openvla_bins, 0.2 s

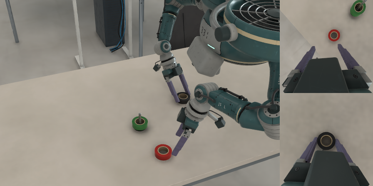R 186 13 1472, 39 90 17, -72 42 -55, 61. L 124 163 1116, -30 71 63, 23 -59 78, 80. Camera 918, 0 -80 -60

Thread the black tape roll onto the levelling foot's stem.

125 115 114 128 133 132 162 128 128 128 128 128 128 255
